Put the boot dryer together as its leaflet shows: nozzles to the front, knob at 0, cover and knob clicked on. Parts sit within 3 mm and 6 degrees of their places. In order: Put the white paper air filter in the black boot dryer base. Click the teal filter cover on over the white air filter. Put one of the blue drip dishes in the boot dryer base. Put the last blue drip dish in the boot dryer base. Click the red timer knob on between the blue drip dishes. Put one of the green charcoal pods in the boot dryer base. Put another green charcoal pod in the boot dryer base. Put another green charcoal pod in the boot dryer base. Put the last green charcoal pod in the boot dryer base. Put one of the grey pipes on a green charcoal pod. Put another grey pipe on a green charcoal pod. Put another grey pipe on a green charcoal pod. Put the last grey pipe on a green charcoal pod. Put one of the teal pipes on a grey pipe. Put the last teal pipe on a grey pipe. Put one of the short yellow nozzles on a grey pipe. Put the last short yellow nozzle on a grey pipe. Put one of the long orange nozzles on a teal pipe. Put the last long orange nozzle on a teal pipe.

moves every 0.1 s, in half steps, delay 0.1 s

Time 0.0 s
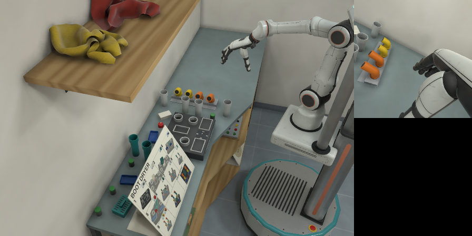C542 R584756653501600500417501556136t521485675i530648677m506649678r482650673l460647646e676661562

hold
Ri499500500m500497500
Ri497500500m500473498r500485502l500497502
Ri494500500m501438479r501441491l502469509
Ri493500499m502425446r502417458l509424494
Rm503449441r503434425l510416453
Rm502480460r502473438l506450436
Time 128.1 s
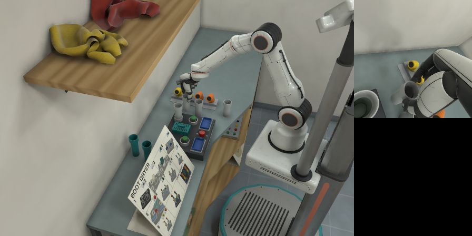C542 R511781613500600501464499593025t521534676i522598678m509562591r486559581l469558574e592649535

R517436419498486499500
R515446413498492499500
R507456407496494498500
R498464404496494498500
R481472402496494498500
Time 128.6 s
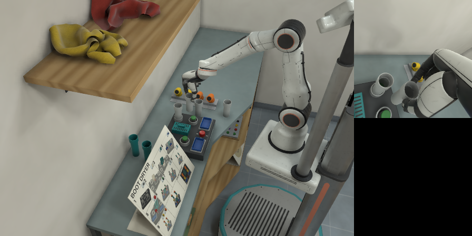C542 R514767593500600502455498589025t521534676i521598678m509564590r485560580l469559572e605642523

R461480406496494498500
R443492414496494498500
R431500424496494498500
R425508428496494500500
R426512430497492501500
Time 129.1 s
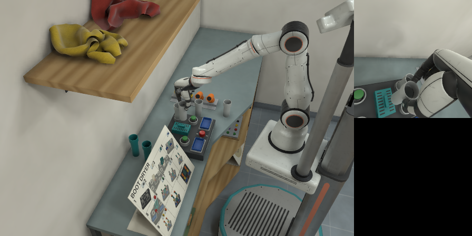C542 R502762570501600502451499587025t521534676i521598678m509564590r485560580l469559572e605641518

R432516431497482501500
R441520436497472501500
R461520453499474502500
R478516468499482502500
R492506485
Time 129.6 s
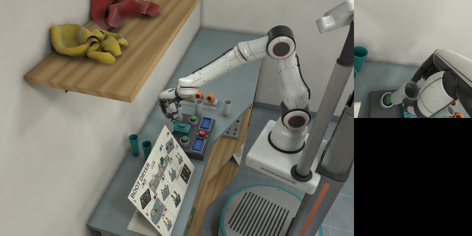C542 R485768552502600502436500577025t521534676i521598678m509564590r485560580l469559572e593645516

R500500496
R502498501499498502500
hold
R504498502499500502500
hold
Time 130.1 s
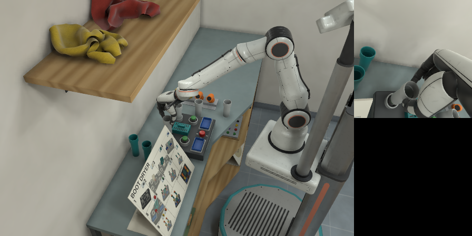C542 R484769551501600501434500575025t521534676i521598678m509564590r485560580l469559572e593645516

hold
hold
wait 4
R505506503
R508516506
R506524505
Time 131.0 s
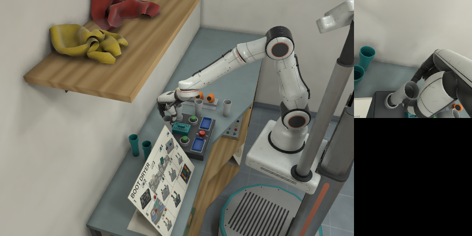C542 R484770551500600501434500575025t521534676i521598678m509564590r485560580l469559572e592645517

R504524502
R503528499
R503532499499500502500
R502532501
R504526502
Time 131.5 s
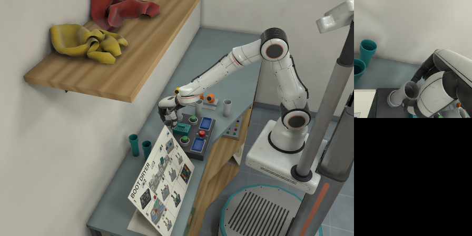C542 R484778551500600500434500575025t521534676i521598678m509564590r485560580l469559572e589647517

R504516502
hold
R504500500500500500500
hold
Rt500513497i502486497
Rt500505499i501495499
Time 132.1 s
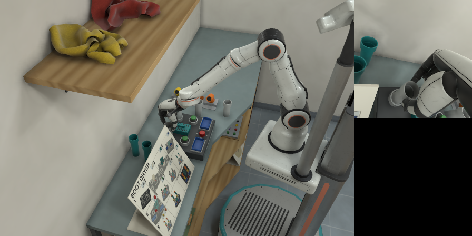C542 R484781552500600500434500575025t521534676i521598678m509564590r485560580l469559572e586648518

R502498501t500499500i500501500
Ri500501500
Rt500498500i500502500
Rt500498500i500502500
Rt500496500i500504500
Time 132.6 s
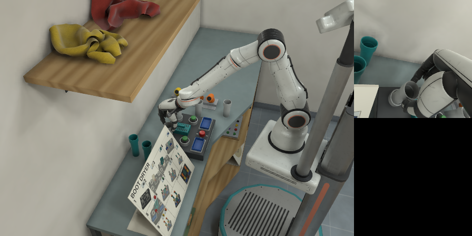C542 R484781552500600500434500575029t521532676i521601678m509564590r485560580l469559572e586648518

Rm500500501r500500501l500500501
Rt500498500m500498507r500499502l501498505
Rm500498510r500497509l500498504
R503494499t500498500i500502500m500499510r500499506l501498507
R503478499m499500508r500499504l500500505
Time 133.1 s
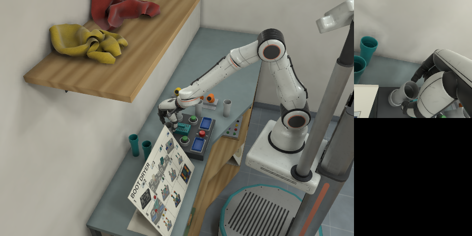C542 R484781552500600500434500575033t521528676i521604678m509562598r486558586l469557577e586648518

R505460503500502500500r500500503l500501504
R525448517500514500500m500500503l501500502
R549450532500530500500t500497500i500502500r500500503l501500502
R570474547500538500500r500500503l501499501
R586498560501542498500t500498500r500500503l500499501
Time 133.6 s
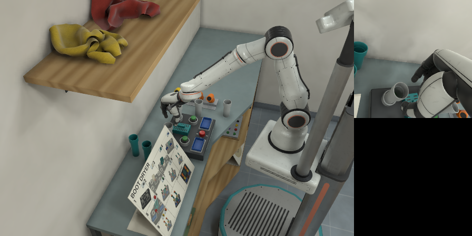C542 R491771556499600500445499584038t521525676i521608678m509561605r486558591l469557583e596644517

R594510566499544497500l500499501
R593510564501544498500l501499501
R591512563501544498500l501499501
R594512566501546498500
R594512566502544496500
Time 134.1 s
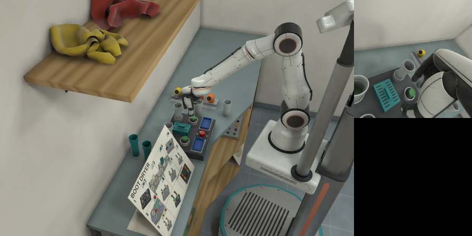C542 R513773571499600500478500598039t521524676i521608678m509562605r486558593l470556584e601642518

R595512565502544496500
R591510563502544496500
R593510564502546496500
R592510566502544496500
R592512566504544497500
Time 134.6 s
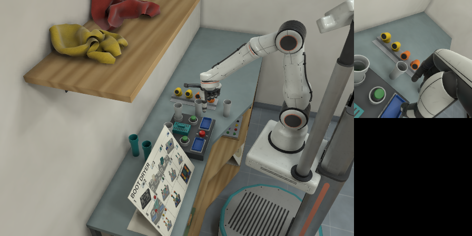C542 R540776590500600499523501597039t521524676i521608678m509562605r486558593l470555584e605642523

R595512565504546497500
R593510564501544498500
R590510562501542498500
R582510558502540496500
R565508545504532497500
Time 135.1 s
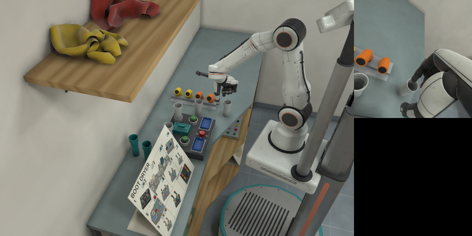C542 R561779605499600499556501583039t521524676i521608678m509562605r486558593l470555584e605643528

R543506529504522497500
R522502514
R509500505
hold
hold
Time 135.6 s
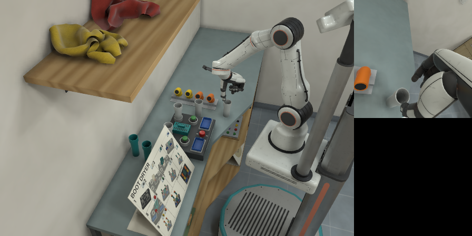C542 R571780612500600500569499572039t521524676i521608678m509562605r486558593l470555584e604644532

hold
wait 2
R500500500
hold
hold
R501498498
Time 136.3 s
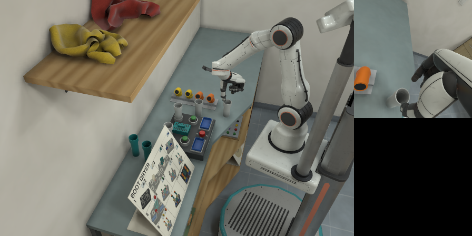C542 R571780612501600501569499572039t521524676i521608678m509562605r486558593l470555584e604644533

hold
R501508498
R500526496498502499500
R501540494
R500542496
R501540498
R501534498
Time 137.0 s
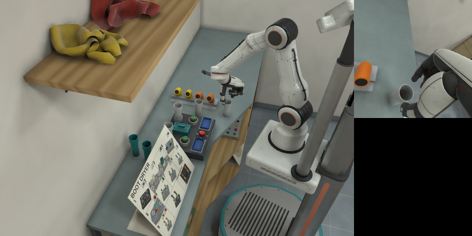C542 R571789611501600500570499571039t521524676i521608678m509562605r486558593l470555584e598647538

R501524498t500506500i500494500
R501512498t500512500i500489500
Rt500512500i500488500
R503500499t500501500i500497500
R503500499t501505499i501493498m500500498r500500498l500500498
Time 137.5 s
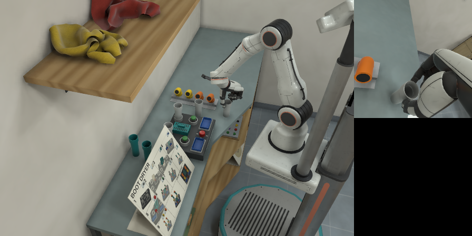C542 R571793611501600500570499571026t521534676i521600678m509561605r486558593l470555584e596648539

Rt501513497i502486496m500499495r500500496l501501496
Rt501518496i502483496r500500496
Rm500500495r500500496l501501496
Rt501518496i502483496m500500495r500500496l501501497
R500488500500498500500m500500496r500501496l501501497
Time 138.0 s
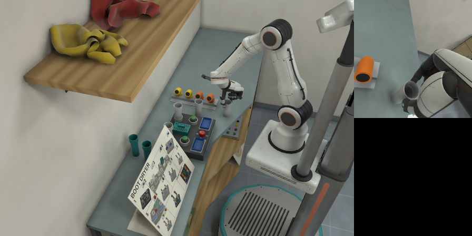C542 R571793611501600500570499572024t521534676i522598678m509561598r486557588l470557579e596648539

R498472499500494500500m500500496r500501496l500501497
R488450492500486500500m500500496r500501496l500501497
R472434484500478500500
R452428475499472502500m500501497r499501497l500501497
R437440465499468502500
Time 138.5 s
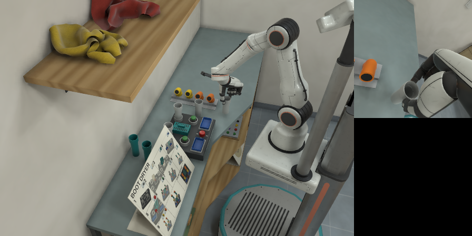C542 R566782609501600500560499580024t521534676i521598678m509561592r486558582l470558575e604643530

R423452458500466500500m500502498r500502498
R416462454498466499500
R413470455497468501500m500502499r500502498
R413470455497468501500
R412470452499466502500
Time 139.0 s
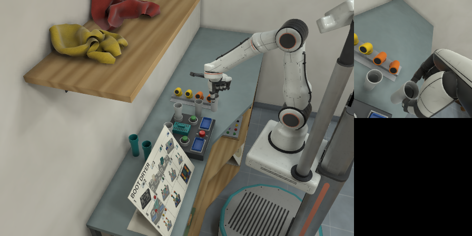C542 R545771598502600501533499594025t521534676i521598677m509564589r486561580l469559572e606642523

R416472454498466504500
R416476457496468503500
R420484459496470503500
R436502467498474504500
R462516478499482502500
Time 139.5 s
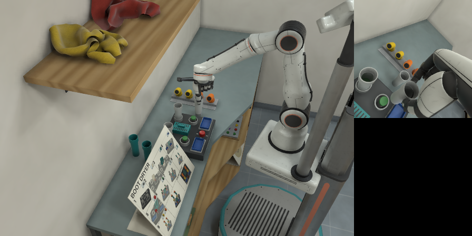C542 R522765586502600500504500600025t521534676i521598677m509564589r486561579l469559572e603642521

R485520490499490502500
R496512498
R502502501498498504500
hold
hold
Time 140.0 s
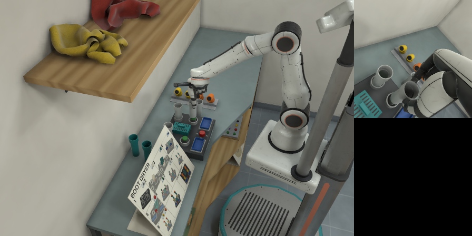C542 R518768584501600500497500600025t521534676i521598677m509564589r486561579l469559572e601643521

R505508503
R509516505
R507522504
R504524500
R503530499
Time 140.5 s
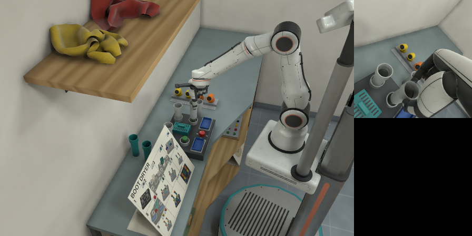C542 R519772585501600500497500600025t521534676i521598677m509564589r486561579l469559572e599643522

R503534499
R502532501
R502530501
R503516499
R503504499
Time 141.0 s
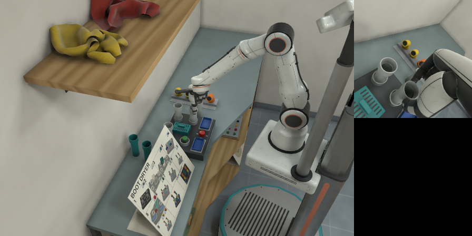C542 R519781585501600500497500600025t521534676i521598677m509564589r486561579l469559572e594645524

R503498499
hold
Rt501513497i502487497
Rt500504499i500496499
Rt500499500i500501500
Rt500499500i500501500
Rt500498500i500501500
Rt500498500i500502500
Rt500497500i500503500
Rt500498500m500499502r500499501l500499501
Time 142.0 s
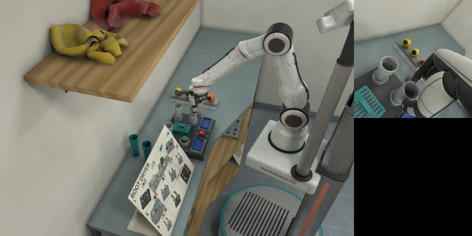C542 R519781584501600500497500600030t521531676i521601678m509564589r486561579l469559572e594645524

R502496501t500497500i500503500m500499507r500498506l500498505
R502480501t500497500i500503500m500497510r500498505
R502462501i500503500m500498510r500498509l501498508
R505444507500498500500m499500508l501500505
R510436521500496500500t500497500i500503500r500499506l500501504
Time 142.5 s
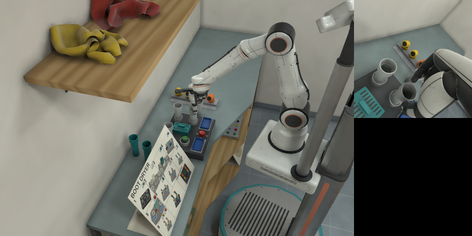C542 R519776585501600500497500600035t521527676i521606678m509561601r486558588l469556580e599643522

R518452552500496500500m500500503l500500502
R525484578500496500500r500500503
R528512593500496500500m500500501l501499501
R530528590500496500500l501499501
R527542579502496501500l501499501
